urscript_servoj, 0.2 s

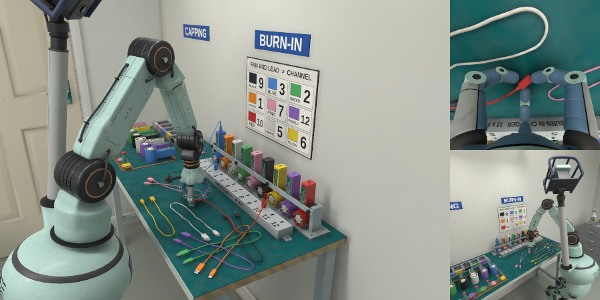R joints -24 25 123 -16 23 -15, 344 163 3, 2 -3 -100, 60 80 -1, 24, tips 0 -20 133, 17 10 132, -17 10 133. Torso joints 208. Base. Camera -131 -939 683, 45 81 -37, 87 -49 -1
servoj([-0.4272, 0.4425, 2.1392, -0.2768, 0.4045, -0.2549])
rq_move(213)
set_thumb([0.000, -0.020, 0.133])
set_index([0.017, 0.010, 0.132])
set_middle([-0.017, 0.010, 0.133])
set_torso([0.208])
set_base([0.000, 0.000, 0.0000])

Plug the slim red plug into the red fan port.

servoj([-0.4260, 0.4470, 2.1378, -0.2825, 0.4037, -0.2496])
rq_move(217)
set_thumb([0.000, -0.017, 0.133])
set_index([0.016, 0.011, 0.134])
set_middle([-0.014, 0.008, 0.133])
set_base([0.000, 0.000, 0.0002])
